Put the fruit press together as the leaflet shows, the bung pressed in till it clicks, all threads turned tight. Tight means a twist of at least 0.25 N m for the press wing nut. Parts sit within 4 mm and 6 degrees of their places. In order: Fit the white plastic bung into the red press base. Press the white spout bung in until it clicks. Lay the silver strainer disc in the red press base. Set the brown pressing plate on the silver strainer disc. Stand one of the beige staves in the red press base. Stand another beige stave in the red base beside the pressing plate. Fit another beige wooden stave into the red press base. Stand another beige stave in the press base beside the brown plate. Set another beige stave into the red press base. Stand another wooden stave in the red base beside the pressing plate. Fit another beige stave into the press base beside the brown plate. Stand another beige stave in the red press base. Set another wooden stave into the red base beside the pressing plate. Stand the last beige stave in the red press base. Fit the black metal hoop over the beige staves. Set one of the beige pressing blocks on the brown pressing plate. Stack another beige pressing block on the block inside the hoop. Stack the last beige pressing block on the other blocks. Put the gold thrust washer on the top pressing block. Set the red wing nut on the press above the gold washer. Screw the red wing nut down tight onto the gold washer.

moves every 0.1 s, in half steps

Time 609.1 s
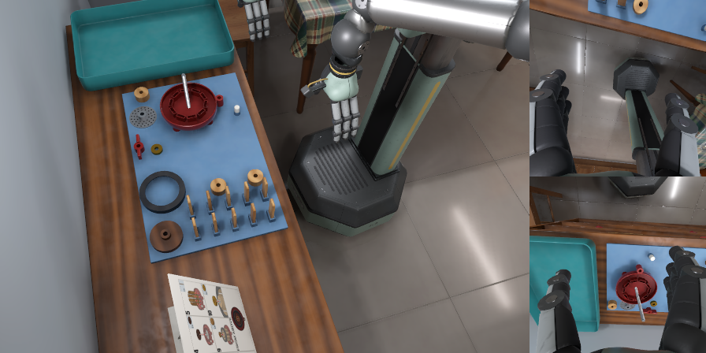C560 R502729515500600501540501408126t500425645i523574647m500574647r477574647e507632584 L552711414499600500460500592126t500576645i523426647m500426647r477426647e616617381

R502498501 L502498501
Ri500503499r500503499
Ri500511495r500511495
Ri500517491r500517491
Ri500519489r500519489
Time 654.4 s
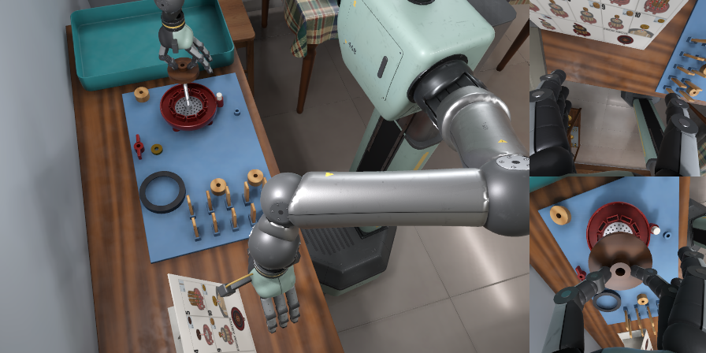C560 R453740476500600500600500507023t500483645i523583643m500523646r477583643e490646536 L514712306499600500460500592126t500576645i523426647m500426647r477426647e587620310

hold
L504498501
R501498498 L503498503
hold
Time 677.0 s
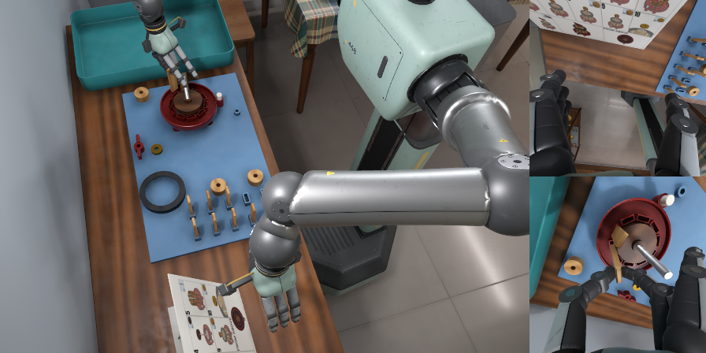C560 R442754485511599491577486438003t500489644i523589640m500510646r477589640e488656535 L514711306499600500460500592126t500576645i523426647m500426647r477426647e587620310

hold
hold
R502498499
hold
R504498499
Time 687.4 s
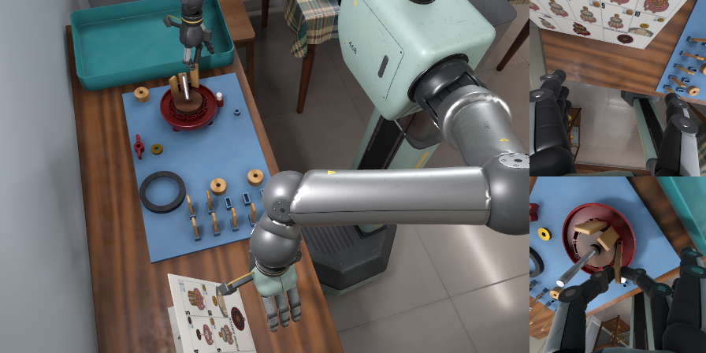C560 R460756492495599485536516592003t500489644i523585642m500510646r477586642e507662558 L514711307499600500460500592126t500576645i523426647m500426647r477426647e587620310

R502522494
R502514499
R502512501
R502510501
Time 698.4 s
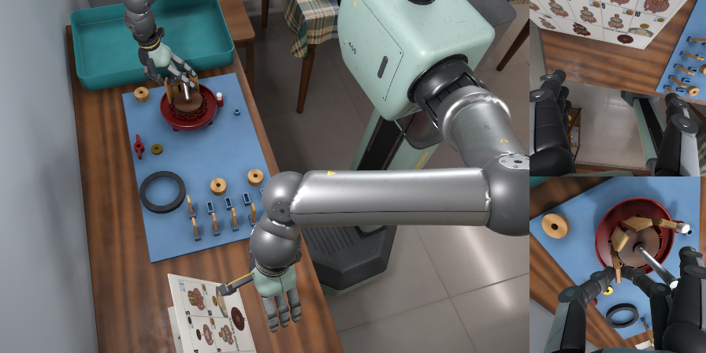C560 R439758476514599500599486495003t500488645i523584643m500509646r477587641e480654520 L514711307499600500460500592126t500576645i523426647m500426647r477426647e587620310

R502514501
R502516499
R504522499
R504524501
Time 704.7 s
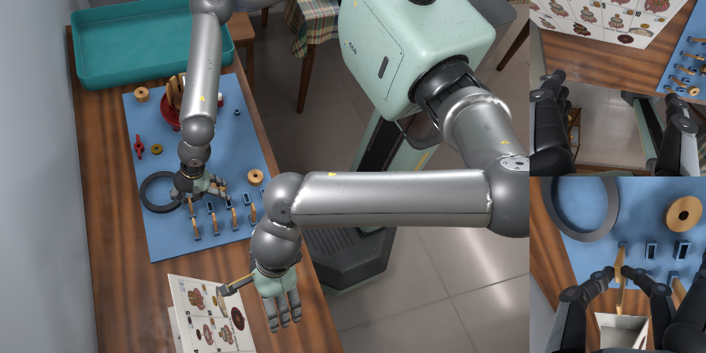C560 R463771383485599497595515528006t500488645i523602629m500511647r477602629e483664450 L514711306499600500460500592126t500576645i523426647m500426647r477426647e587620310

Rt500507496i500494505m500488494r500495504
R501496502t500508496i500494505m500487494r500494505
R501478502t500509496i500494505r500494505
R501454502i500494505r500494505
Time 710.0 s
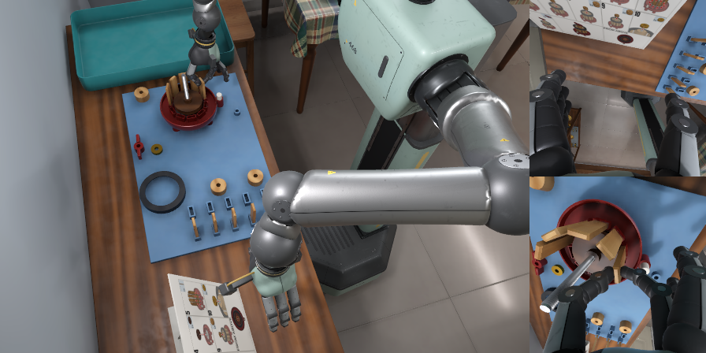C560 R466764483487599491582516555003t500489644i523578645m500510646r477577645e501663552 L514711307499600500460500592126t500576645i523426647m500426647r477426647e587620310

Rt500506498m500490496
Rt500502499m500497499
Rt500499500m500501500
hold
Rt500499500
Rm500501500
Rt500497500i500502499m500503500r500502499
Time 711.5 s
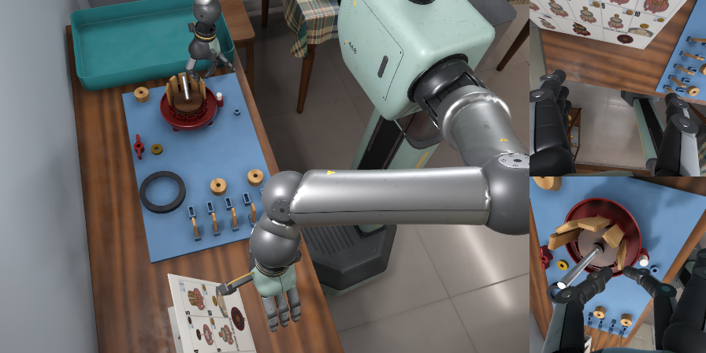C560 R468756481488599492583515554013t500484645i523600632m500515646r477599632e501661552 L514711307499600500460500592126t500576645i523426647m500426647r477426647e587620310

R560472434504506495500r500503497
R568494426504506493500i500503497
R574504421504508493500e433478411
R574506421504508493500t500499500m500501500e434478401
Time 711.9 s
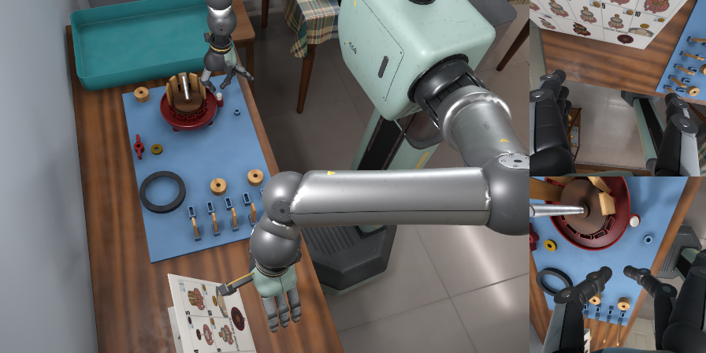C560 R481753466491599495586510550015t500483645i523600632m500516646r477602629e489657538 L514711306499600500460500592126t500576645i523426647m500426647r477426647e587620310

R572506420502508492500e442486397
R568506419502508492500t500499500e448492388
R565506416502508492500e455496378
R560504413502508492500t500499500
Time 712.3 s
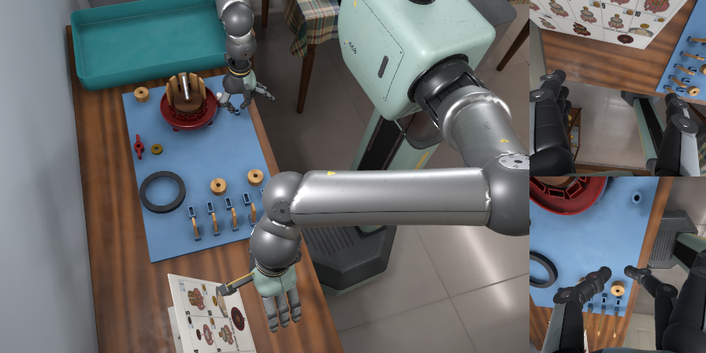C560 R496755449496600498589505545016t500482645i523600631m500516646r477602629e478654513 L514711306499600500460500592126t500576645i523426647m500426647r477426647e587620310

R556506410502508492500
R552506409502508492500t500499500m500501500
R547506407502508492500
R541506405502508492500e501508392
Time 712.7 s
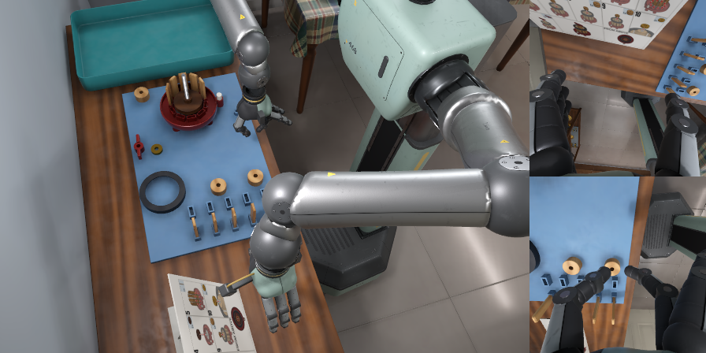C560 R507756428501600501592499539018t500482645i523600631m500517647r477602629e474656486 L514711306499600500460500592126t500576645i523426647m500426647r477426647e587620310

R536506402502508492500e512492389
R529504402502508492500t500499500m500501500e518484397
R528504400502506492500e523496403
R525504403500506492500t500499500e526512414
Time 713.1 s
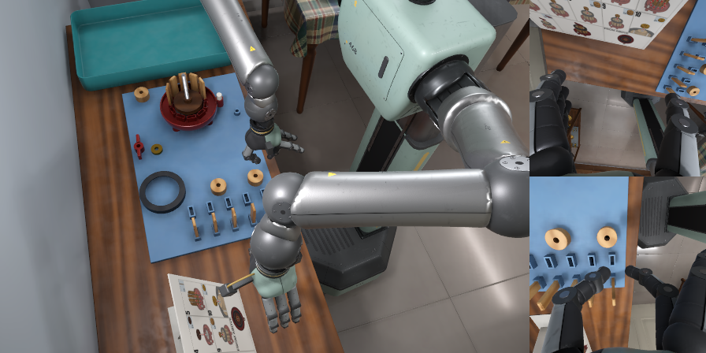C560 R514758407507600503594492534019t500481645i523600631m500518647r477602629e478655463 L514711306499600500460500592126t500576645i523426647m500426647r477426647e587620310

R523506401500508492500
R522508404502508494500
R521516419501506496500
R518522436499504496500
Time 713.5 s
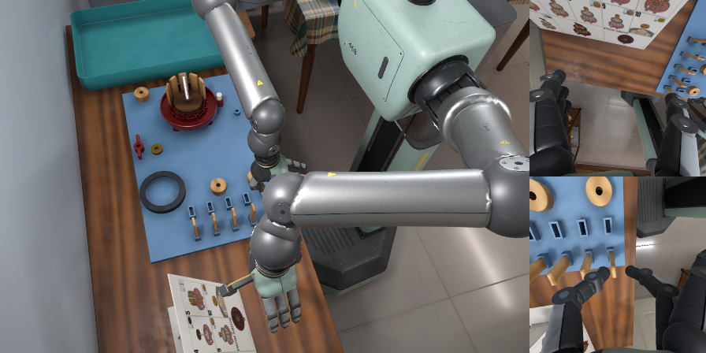C560 R519760386512599505595487528020t500480645i523600631m500518647r477602629e485659445 L514711306499600500460500592126t500576645i523426647m500426647r477426647e587620310

R509516467
hold
R499498504
hold
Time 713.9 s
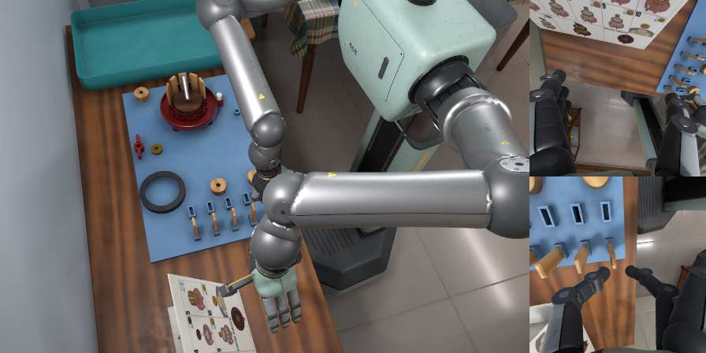C560 R520762381514599504595486528020t500480645i523600631m500518647r477602629e487662442 L514711306499600500460500592126t500576645i523426647m500426647r477426647e587620310

R501500502
R499516502
R499532504501500502500t500502500i500502498m500498500
R499538504t500505500m500495500
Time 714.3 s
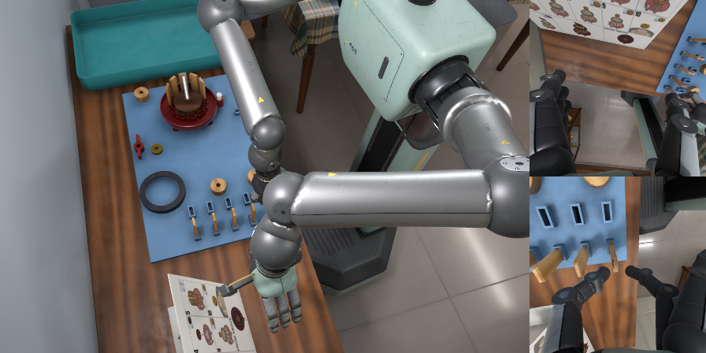C560 R520766381513599504595486528020t500481645i523600631m500518647r477602629e488664441 L514711306499600500460500592126t500576645i523426647m500426647r477426647e587620310

R501536504t500505500
R501522502t500505500m500495500
Rt500505500i500503497m500495500
Rt500505500m500495500
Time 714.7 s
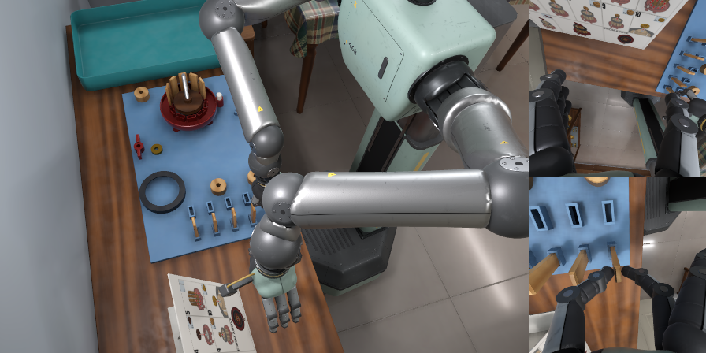C560 R520771381513599505595487528008t500486645i523599632m500512647r477602629e488667440 L514711306499600500460500592126t500576645i523426647m500426647r477426647e587620310

Rt500505500m500495500
Rt500502499m500497499
Rt500504497i500502498m500492496r500498502
Rt500507496i500499501m500487494r500495504
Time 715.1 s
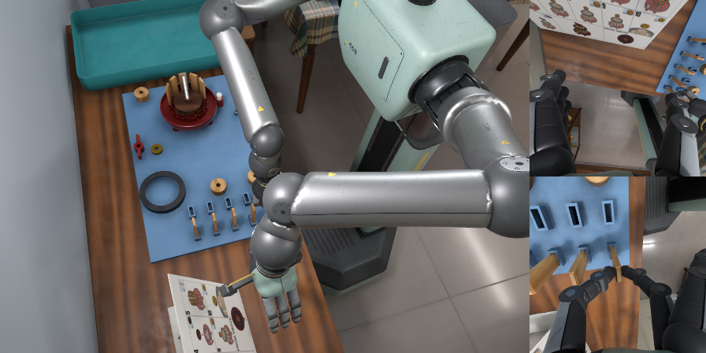C560 R520771381512599505595487528005t500488645i523599633m500510647r477602629e488667440 L514711306499600500460500592126t500576645i523426647m500426647r477426647e587620310

R501494504t500508496i500495504m500487494r500494505
R501476504t500509497i500494504r500494505
R501450504i500494504r500494505
R492424514t500508497i500494504r500493505e493448517
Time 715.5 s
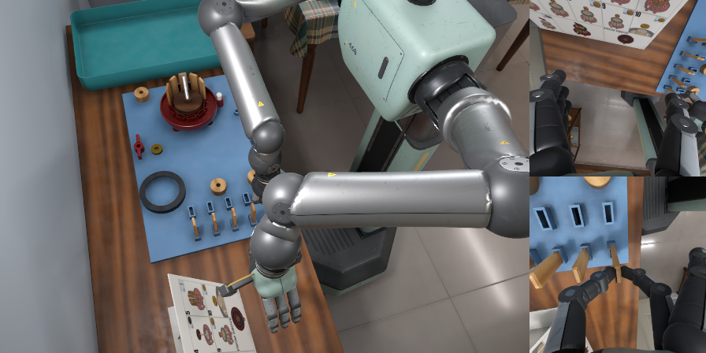C560 R520766382513599505595487528003t500489645i523592638m500509646r477595635e488664441 L514711306499600500460500592126t500576645i523426647m500426647r477426647e587620310

R477410529500498500500i500493504r500493504
R456428552501494498500i500493504r500493504
R441460571501492498500i500494503r500493504
R430482580500492500500i500494503r500493504
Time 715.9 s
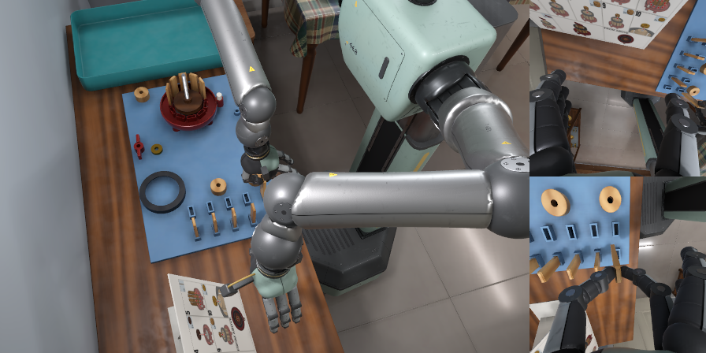C560 R511752391513599505594486531003t500489645i523584642m500509646r477586640e482653454 L514711306499600500460500592126t500576645i523426647m500426647r477426647e587620310

R427494584500492500500i500495503r500493504
R426498585500492500500i500495502r500493503
R429498584500492500500e484482579
R429496582500492500500e490482574
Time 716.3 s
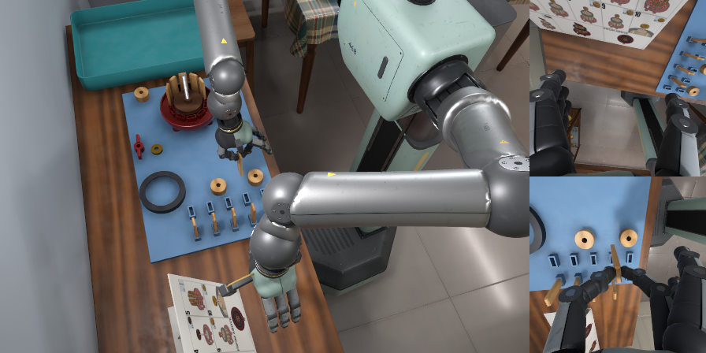C560 R495751409513599505592486537003t500489645i523578645m500509646r477578645e477650472 L514711306499600500460500592126t500576645i523426647m500426647r477426647e587620310

R429496584500492500500
R426498585502492501500
R426498585502492501500
R427496584499492502500
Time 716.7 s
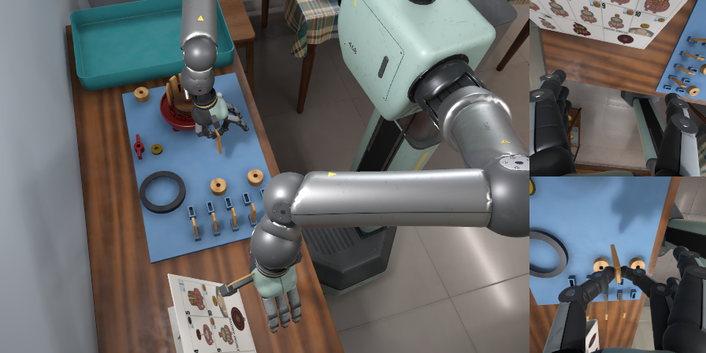C560 R479751427513599507590486542003t500489645i523578645m500509646r477577645e475648489 L514711306499600500460500592126t500576645i523426647m500426647r477426647e587620310

R427496584499492502500
R428498586500492500500e508492554
R428498586500492500500e509490548
R427496584501492502500
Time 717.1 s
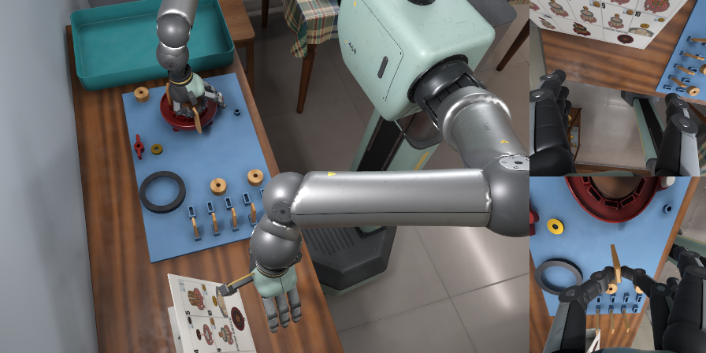C560 R463750445513599506587486548003t500489645i523578645m500509646r477577645e477646503 L514711306499600500460500592126t500576645i523426647m500426647r477426647e587620310

R428496582501492502500
R427496584500492500500
R429500582500492500500
R447514564
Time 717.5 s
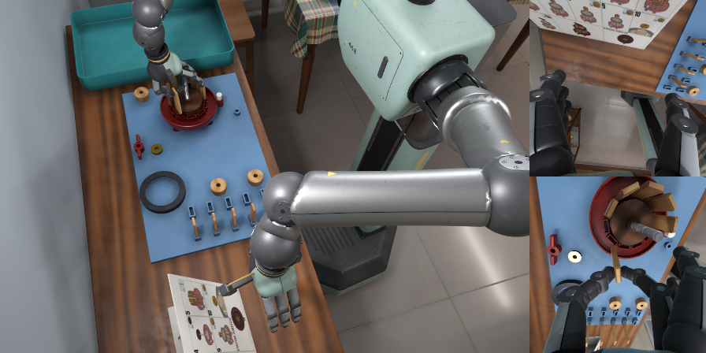C560 R447750462512599507584486553003t500489645i523578645m500509646r477577645e479646510 L514711306499600500460500592126t500576645i523426647m500426647r477426647e587620310

R465524544501496502500
R483518522
R496506507
hold
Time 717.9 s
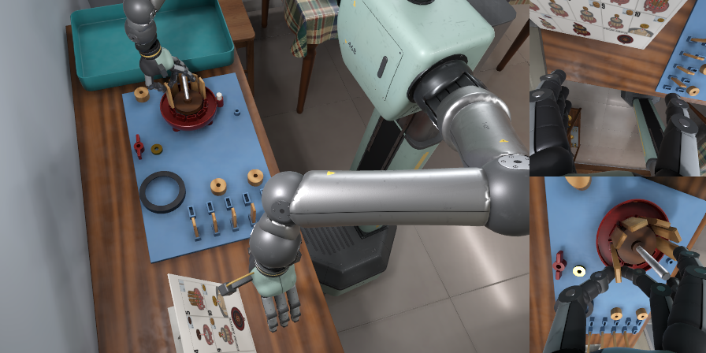C560 R441754468512599508583486554003t500489645i523578645m500509646r477577645e478648511 L514711306499600500460500592126t500576645i523426647m500426647r477426647e587620310

hold
hold
hold
R502512499
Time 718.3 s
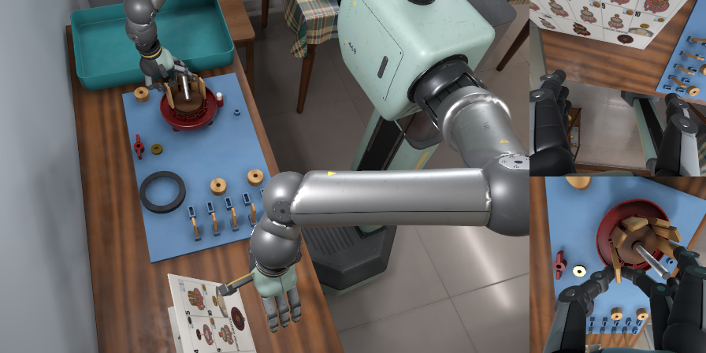C560 R441754468511599508583486554003t500489645i523578645m500509646r477577645e478648511 L514711306499600500460500592126t500576645i523426647m500426647r477426647e587620310

R504524499
R504524499
R502516501
R502514501
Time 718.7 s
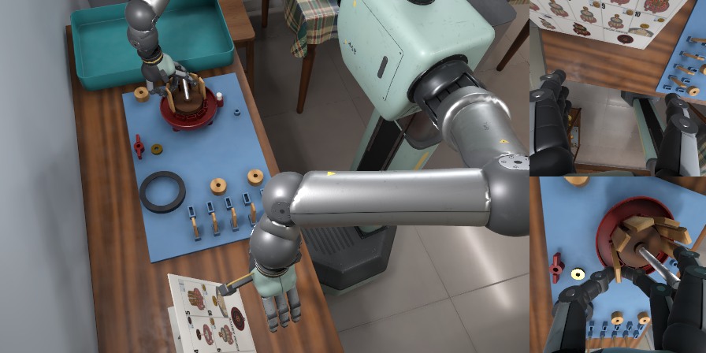C560 R441759468511599508583486554003t500489645i523578645m500509646r477577645e478651510 L514711306499600500460500592126t500576645i523426647m500426647r477426647e587620310

R504516501e495524496
R504522501
R503526503
R503516503
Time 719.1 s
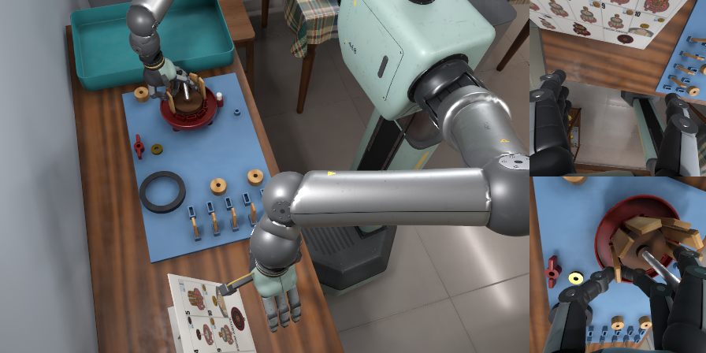C560 R442764468511599508583486554003t500489645i523578645m500509646r477577645e477655510 L514711306499600500460500592126t500576645i523426647m500426647r477426647e587620310

hold
hold
R502500501
R502500501
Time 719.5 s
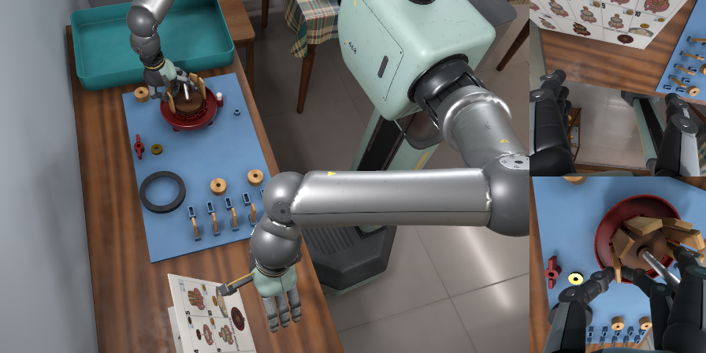C560 R442764468511599508583486554003t500489645i523578645m500509646r477577645e477655510 L514711306499600500460500592126t500576645i523426647m500426647r477426647e587620310

Rt500504498m500494497
Rt500499500m500499500
Rm500501500
Rt500499500
Rt500499500m500501500
Rt500499500i500502499m500501500r500502499
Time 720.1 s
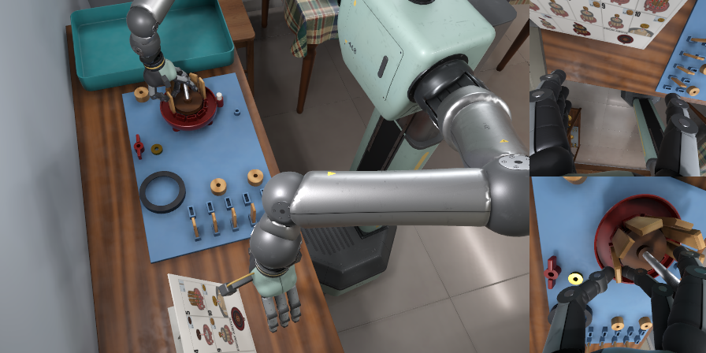C560 R442764468511599508583486554007t500487645i523578645m500512647r477577645e477656510 L514711306499600500460500592126t500576645i523426647m500426647r477426647e587620310

Rt500496500i500503499m500504500r500503499
Ri500503499m500503500r500503499
Rt500498500i500510495r500510495
Rt500499500i500514492r500515491
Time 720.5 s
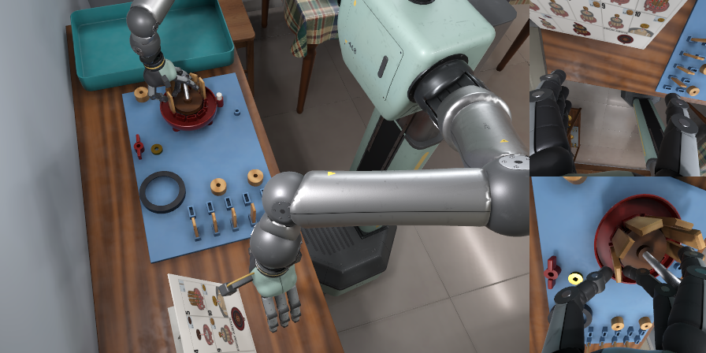C560 R442764468511599508583486554013t500484645i523585642m500515647r477584642e477656510 L514711306499600500460500592126t500576645i523426647m500426647r477426647e587620310

R502486501i500515491r500516490
R502462501i500512491r500513491
R505436497i500509493r500508494
R508414494r500505496
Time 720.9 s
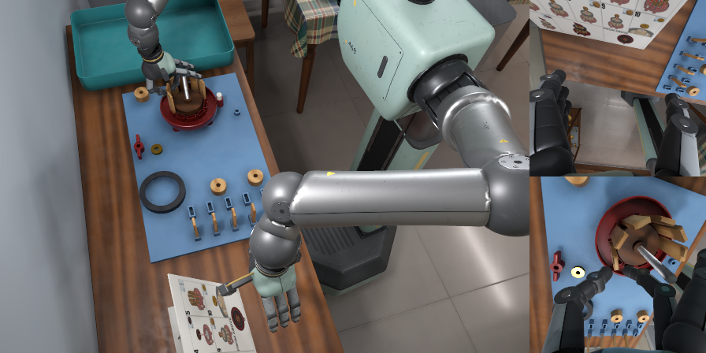C560 R442754467511599508583486554013t500484645i523600631m500515647r477600632e478652512 L514711306499600500460500592126t500576645i523426647m500426647r477426647e587620310

R522426473498502501500t500499500m500501500r500503497
R543462443497506503500i500501499r500502498
R559492423496508505500e494494476
R563506414496508505500e491500466
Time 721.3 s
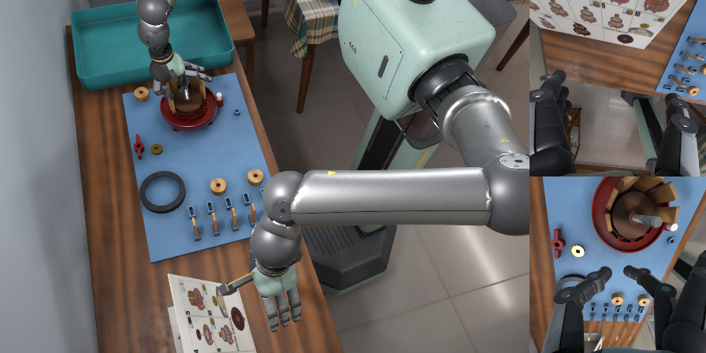C560 R452747454508600505586491551015t500483645i523601631m500515647r477602629e479647511 L514711307499600500460500592126t500576645i523426647m500426647r477426647e587620310

R563510414496508507500t500499500i500502498e488508459
R565512416496508507500e488510455
R565512416494508507500m500501500e488512447
R565512416494508507500e489510443
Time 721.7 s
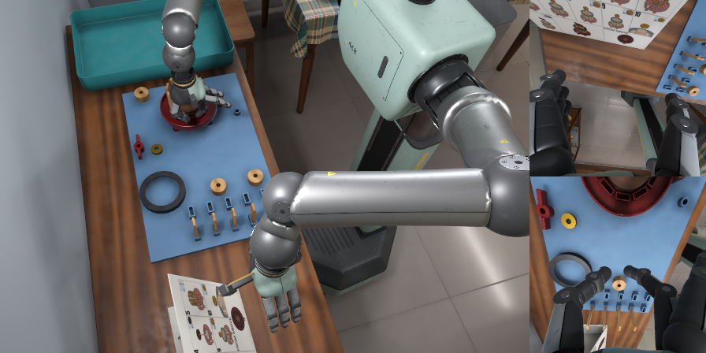C560 R465750436503600502589497546016t500482645i523601631m500516647r477602629e476648502 L514711306499600500460500592126t500576645i523426647m500426647r477426647e587620310

R565512414494508507500t500499500e490514431
R562512418496508505500e492514425
R562512418496508505500m500501500e496514418
R562512418496508507500e500512417
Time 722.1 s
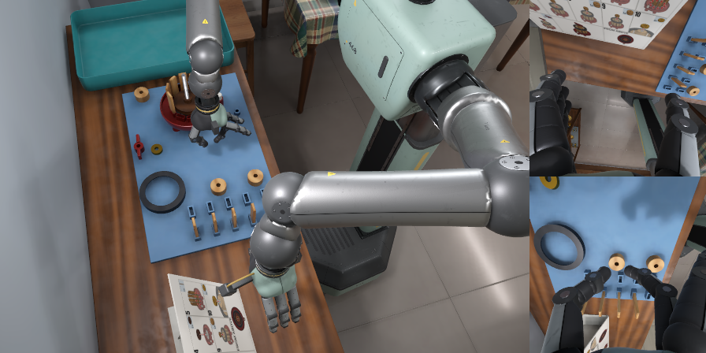C560 R478753417498600499592502540018t500482645i523601631m500517647r477602629e475651487 L514711306499600500460500592126t500576645i523426647m500426647r477426647e587619310

R564512418496508507500t500499500e506512410
R564512418496508507500
R564510418496508507500m500501500
R565512416496508507500
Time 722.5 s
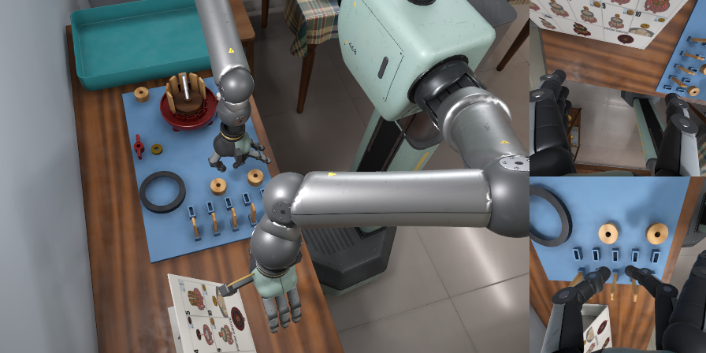C560 R492756399492600497594508534019t500481645i523601631m500518647r477602629e477654467 L514711306499600500460500592126t500576645i523426647m500426647r477426647e587620310

R563512416496508507500t500499500
R562512418496508507500
R558518427498508508500
R548526441498506508500
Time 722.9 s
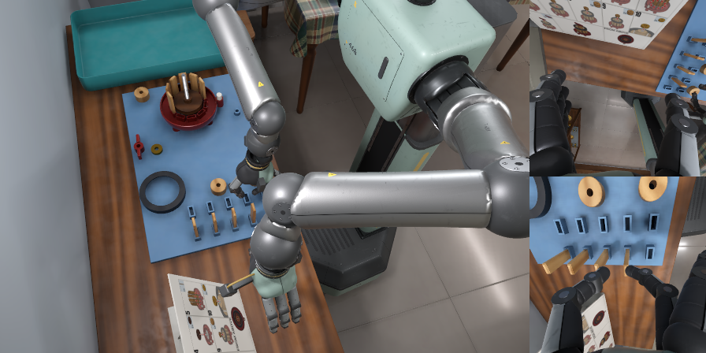C560 R505760381486599496595514529020t500480645i523601631m500518647r477602629e485658446 L514711306499600500460500592126t500576645i523426647m500426647r477426647e587620310

R532524461
R514510485498502501500
R502500501
hold
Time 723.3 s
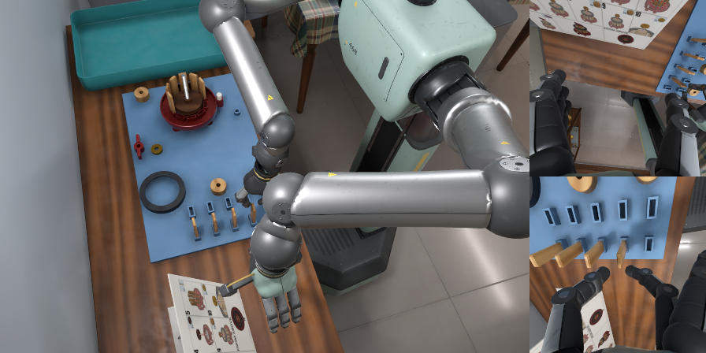C560 R507762378485599496595516527020t500480645i523601631m500518647r477602629e489661440 L514711306499600500460500592126t500576645i523426647m500426647r477426647e587620310

hold
hold
R502516501e507506490
R501534502502498501500t500502500i500502498m500497500
